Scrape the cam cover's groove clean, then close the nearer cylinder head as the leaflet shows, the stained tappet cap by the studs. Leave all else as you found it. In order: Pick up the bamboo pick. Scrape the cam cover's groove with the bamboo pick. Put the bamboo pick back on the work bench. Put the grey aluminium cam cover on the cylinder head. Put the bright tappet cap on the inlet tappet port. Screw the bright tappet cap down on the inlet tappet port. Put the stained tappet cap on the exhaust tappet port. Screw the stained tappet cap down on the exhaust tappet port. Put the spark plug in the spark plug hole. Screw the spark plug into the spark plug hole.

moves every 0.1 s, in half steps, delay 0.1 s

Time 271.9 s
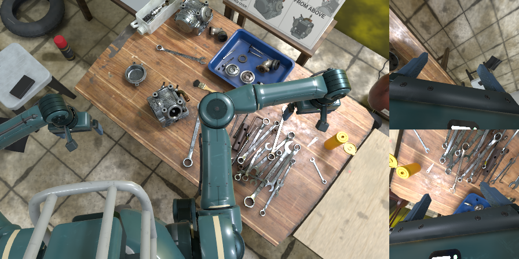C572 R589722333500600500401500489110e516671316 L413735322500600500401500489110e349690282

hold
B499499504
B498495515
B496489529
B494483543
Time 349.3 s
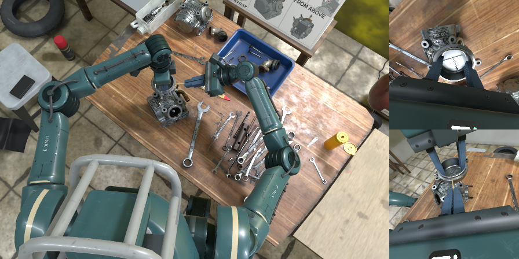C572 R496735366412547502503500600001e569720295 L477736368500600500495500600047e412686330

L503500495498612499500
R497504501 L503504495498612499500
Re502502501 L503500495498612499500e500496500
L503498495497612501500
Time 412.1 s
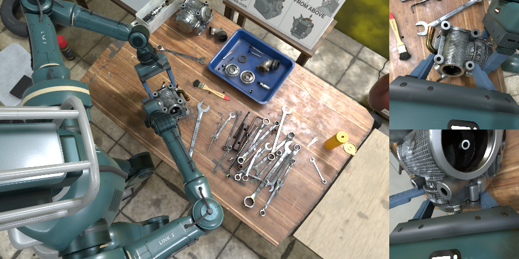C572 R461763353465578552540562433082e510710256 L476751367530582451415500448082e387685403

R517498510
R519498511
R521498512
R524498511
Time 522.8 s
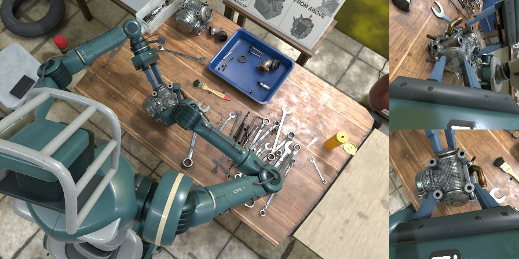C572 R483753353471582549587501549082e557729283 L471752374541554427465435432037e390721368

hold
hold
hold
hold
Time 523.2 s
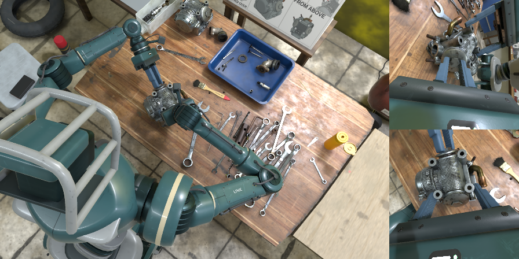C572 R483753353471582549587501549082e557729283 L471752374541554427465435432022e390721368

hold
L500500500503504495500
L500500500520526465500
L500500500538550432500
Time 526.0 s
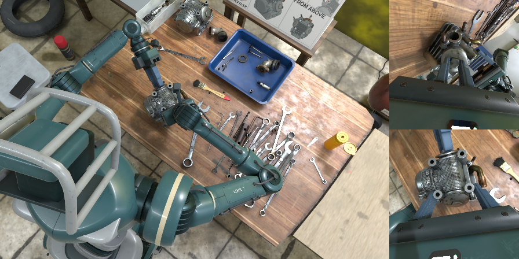C572 R483753353471582549587501549082e557729283 L471752374541554427559423476021e395731362

L500500500502502497500
hold
hold
L499500502479474537516
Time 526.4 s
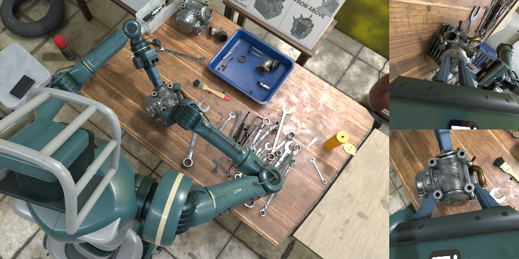C572 R483753353471582549587501549082e557729283 L471752374542554427555421473021e395731362

L498498503460446571500
L498498503452436585500
L499498502450436584500
L500500500452436585500e494492506
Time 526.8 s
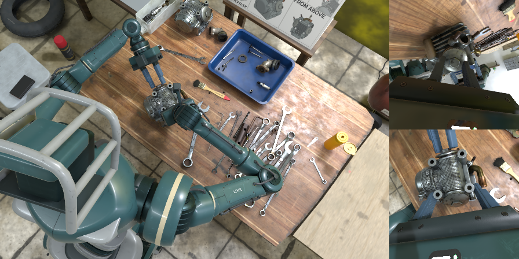C572 R483753353471582549587501549082e557729283 L471751375541554427588457518037e395731363

L499500502452436585500
L500498500452434585500
L500500500452436585500
L500500500450436584500
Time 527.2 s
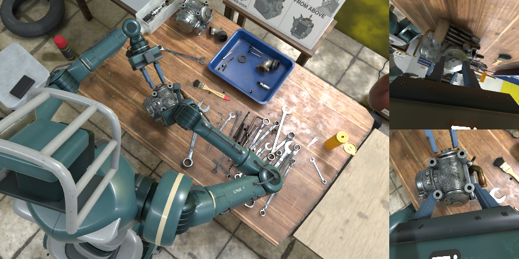C572 R483753353471582549587501549082e557729283 L471751375542555427574527562037e393729363

L500500500449436586500e495490504
L500500500451434587500
L500500500452434585500
L500500500450436584500
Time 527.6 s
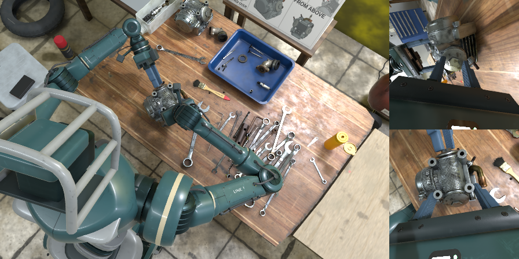C572 R483753353471582549587501549082e557729283 L471751375541554427506578562037e393728364

L500500500450436584500
L500500500452436585500
L500500500452436585500e493486508
L500500500450436584500
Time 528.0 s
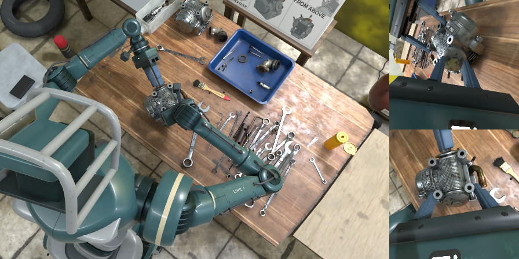C572 R483753353471582549587501549082e557729283 L471751375541554427434573518037e392727365

L499500502450436584500
L500500500452436585500
L500500500452434585500
L498500499452434585500
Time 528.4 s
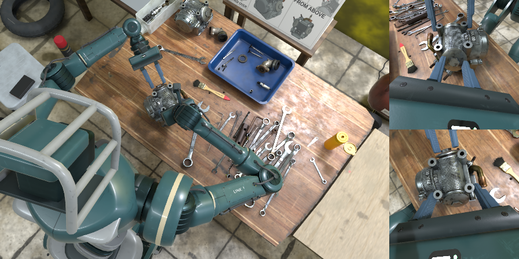C572 R483753353471582549587501549082e557729283 L471751375541554427409516461037e391724366

L501500498450436584500e494486506
L502502497449436586500
L501502498455440580500
L501502498472462551500
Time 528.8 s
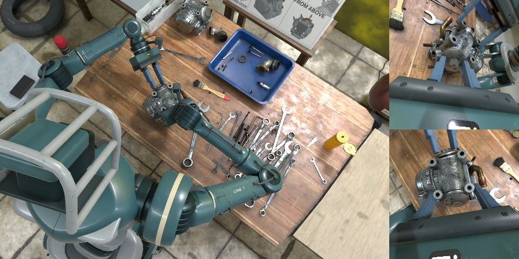C572 R483753353471582549587501549082e557729283 L471752374541554427449447432037e390722367

L500500500489486519500
hold
hold
L500500500501500498473
hold
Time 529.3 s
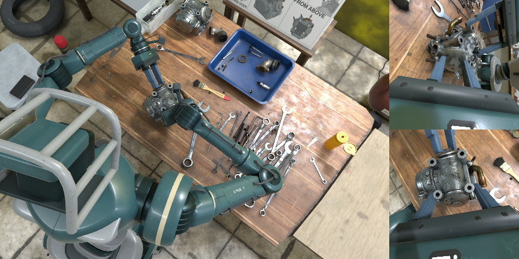C572 R483753353471582549587501549082e557729283 L471752374541554427465435432037e390721368

L500500500500500500500
hold
hold
hold
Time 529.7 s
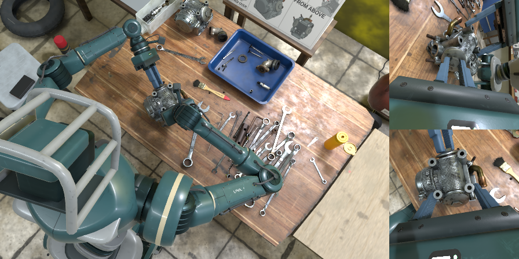C572 R483753353471582549587501549082e557729283 L471752374541554427465435432021e389721368

L500500500503504495500
L500500500520526465500
L500500500538550432500
L500500500547562416500
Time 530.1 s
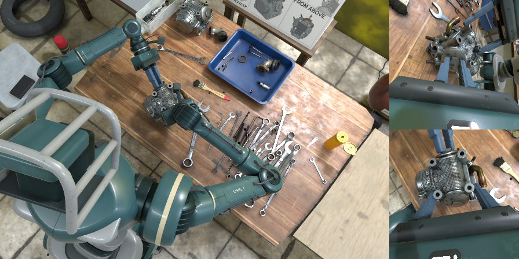C572 R483753353471582549587501549082e557729283 L471752374541554427454443432021e390722367

L500500500548564415500
L500500500548566415500
L500500500548566415500e505504496
L500500500548564415500
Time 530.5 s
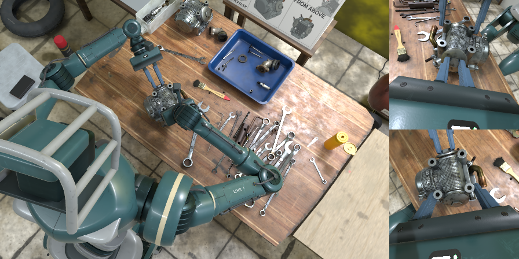C572 R483753353471582549587501549082e557729283 L472752374542554427411510457021e391725366

L498500499548564415500
L498500499548566415500
L498500499550566416500
L498500499548564415500
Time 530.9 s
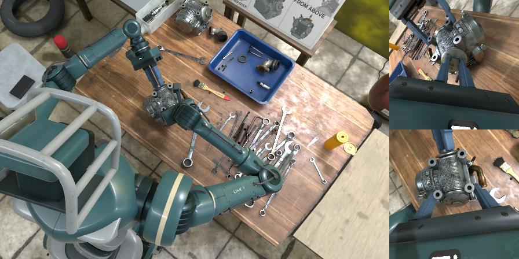C572 R483753353471582549587501549082e557729283 L472752374542554427430570512021e391726365

L498500499548566415500
L498500499550566416500
L498502499550564416500
L498502499550566416500e501502498
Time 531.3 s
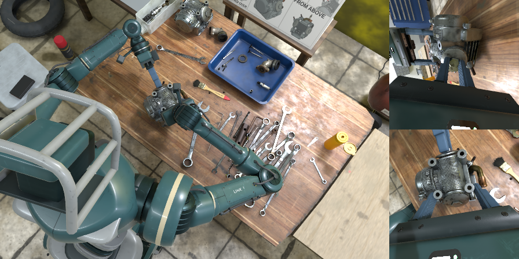C572 R483753353471582549587501549082e557729283 L472752374542554427500580559021e393728364

L498502499550566416500
L498502499547564416500
L498502499547564416500
L498502499550564416500
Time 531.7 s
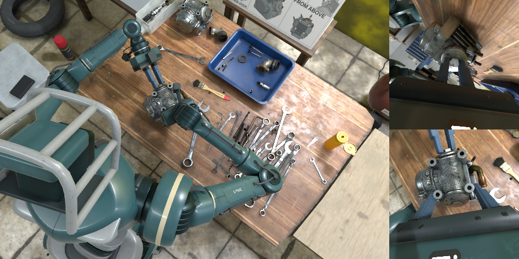C572 R483753353471582549587501549082e557729283 L472752374542554427569533564021e393729363

L500502500551566414500
L500502500550566416500
L500502500550564416500
L500502500550564416500
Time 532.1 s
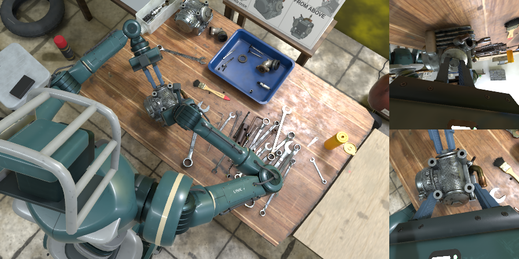C572 R483753353471582549587501549082e557729283 L472752374542554427590462523021e394731362

L500502500545560420500
L500502500528538449500
L500502500510514483500
hold
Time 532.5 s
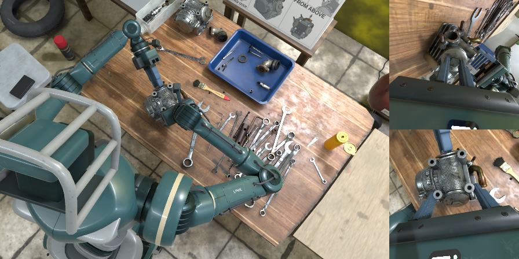C572 R483753353471582549587501549082e557729283 L471752374542554427557422474021e395732362

L502502501500500500500
hold
hold
L499500502479474537516e494490506
L498500503460446571500
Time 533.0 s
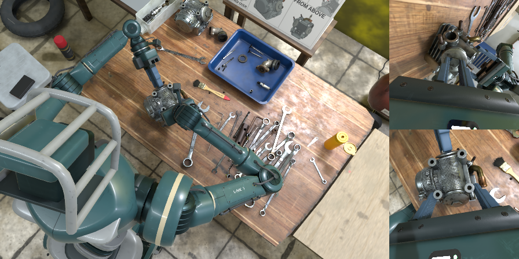C572 R483753353471582549587501549082e557729283 L471752374542554427558422475022e395732362

L500498504452436585500
L501496503452436585500
L500498500452436585500
L500500500452434585500
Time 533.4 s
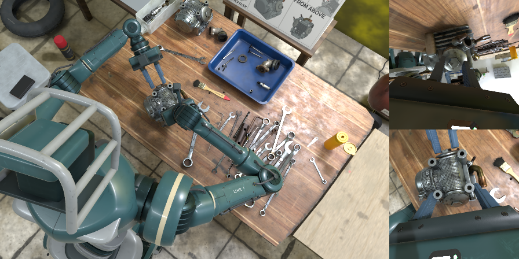C572 R483753353471582549587501549082e557729283 L471751375541554427591473531037e394730363

L500500500449434586500
L500500500449436586500e495490504
L500500500450436584500
L500498500452436585500
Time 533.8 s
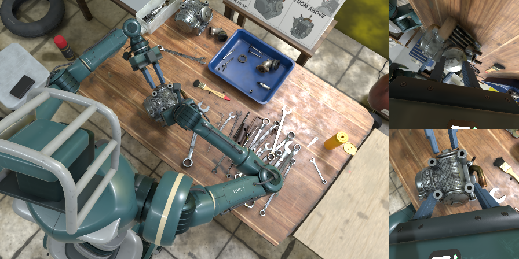C572 R483753353471582549587501549082e557729283 L471752375541554427560544567037e393729364

L500500500452436585500
L500500500452436585500
L498500499450436584500
L500500500450436584500e492486507
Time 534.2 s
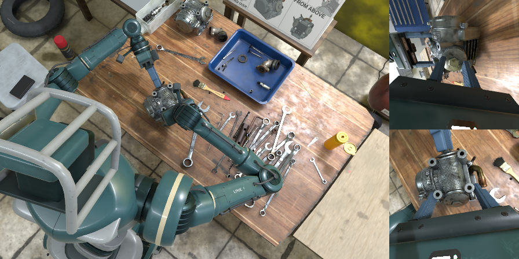C572 R483753353471582549587501549082e557729283 L471751375541554427487583554037e393728364

L500500500451436587500
L499500502452436585500
L500500500452434585500
L500500500452434585500
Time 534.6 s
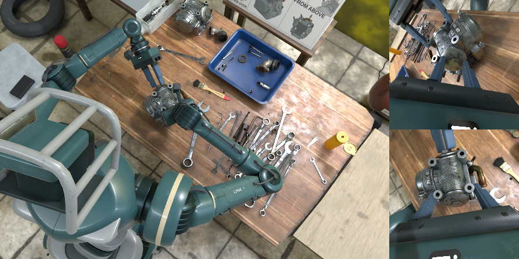C572 R483753353471582549587501549082e557729283 L471752375541554427422563503037e392725366

L500500500450436584500
L500500500450436584500
L500500500451434587500
L501500498452434585500
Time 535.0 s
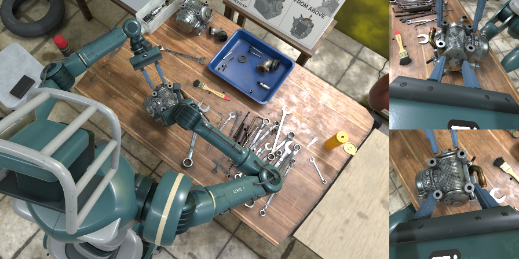C572 R483753353471582549587501549082e557729283 L471752375541554427414497450037e391724366

L501502498452436585500e494484506
L502502497453440579500
L501500498472462551500
hold
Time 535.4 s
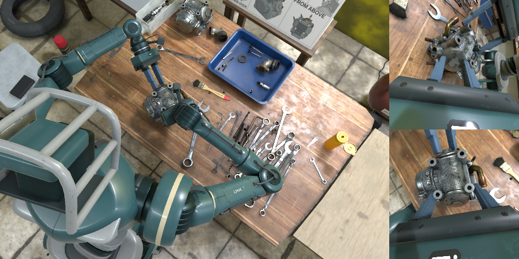C572 R483753353471582549587501549082e557729283 L472752374541554427462437432037e390721367

L500500500499498502500
hold
L500500500500500500473
hold
hold
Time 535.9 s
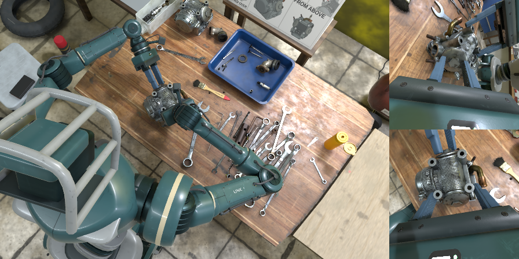C572 R483753353471582549587501549082e557729283 L472752374541554427466435432036e390721368

hold
hold
hold
L500500500504504493500
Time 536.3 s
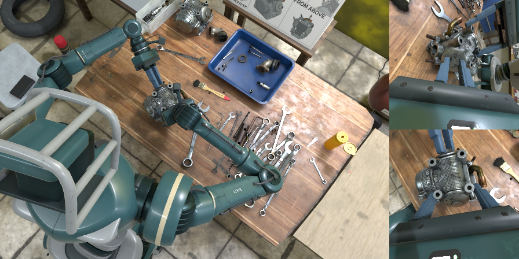C572 R483753353471582549587501549082e557729283 L472752374541554427466435432021e390721368

L500500500520526465500
L500500500537550434500
L500500500546562418500
L500500500548566415500
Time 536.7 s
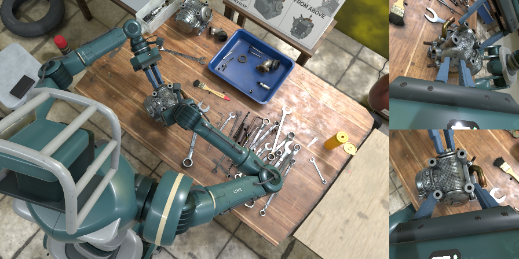C572 R483753353471582549587501549082e557729283 L472752374541554427439457433021e390722367

L500500500548566415500
L500500500548566415500
L500500500549566413500e502506497
L500500500548566415500
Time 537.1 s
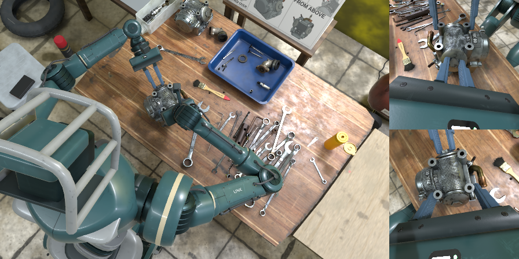C572 R483753353471582549587501549082e557729283 L472752374541554427409527469021e391725366

L500500500548564415500
L500500500548564415500
L500500500548566415500
L500500500548564415500
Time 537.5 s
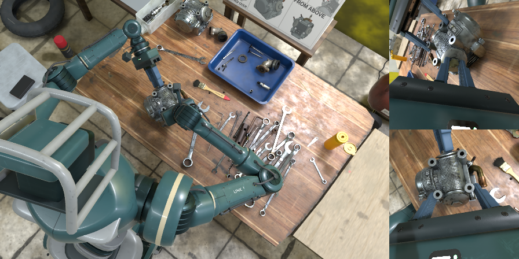C572 R483753353471582549587501549082e557729283 L472752374541554427444579527021e392727365

L500500500548564415500
L500500500548564415500
L500500500549566413500
L500500500549566413500e501502498
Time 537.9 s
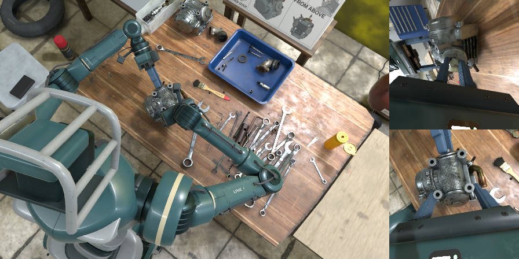C572 R483753353471582549587501549082e557729283 L472752374541554427519574565021e393729364

L500500500548564415500
L500500500548564415500
L500500500548566415500
L500500500548566415500
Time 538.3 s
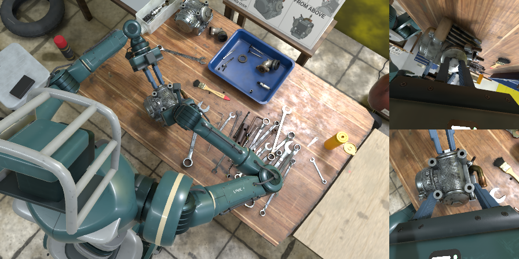C572 R483753353471582549587501549082e557729283 L472752374542554427580516557021e394730363

L500500500548564415500
L500500500548564415500
L500500500549564413500
L500500500545560420500
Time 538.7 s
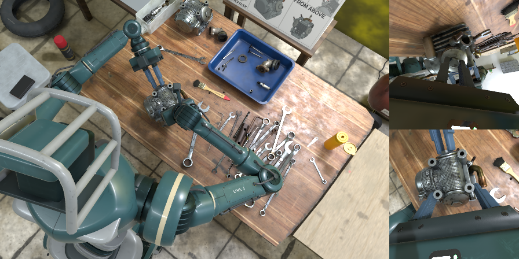C572 R483753353471582549587501549082e557729283 L472752374541554427584447508021e395731362

L500500500528538449500
L500500500511514481500
hold
hold
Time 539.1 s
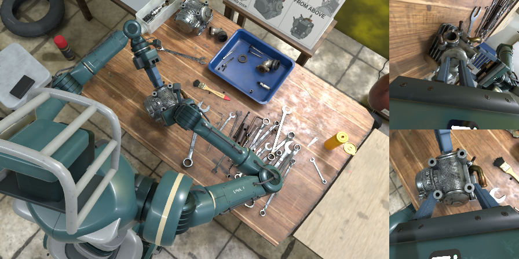C572 R483753353471582549587501549082e557729283 L472752374541554427556421473021e395732362

L499500502480474535516e495492504
L498498503460446571500
L498498503452436585500
L499498502450436584500
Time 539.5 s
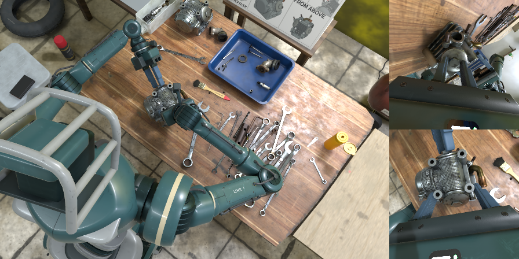C572 R483753353471582549587501549082e557729283 L471752374541554427577436496032e395731362

L499500502450434584500
L499500502452436585500
L500500500452436585500e494492506
L501498498451436587500
